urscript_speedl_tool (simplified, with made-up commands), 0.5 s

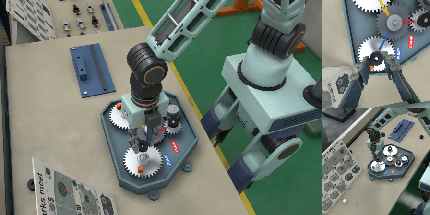R -1 705 483, -1 100 1, 86 0 50, 31. Base. Camera 828, 5 75 65, 100 -7 0

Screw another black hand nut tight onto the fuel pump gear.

speedl(in_tool([-0.017, -0.004, 0.011, -0.01, 0.01, -0.01]), a=5)
rq_move(221)
set_base([0.000, 0.000, 0.000])
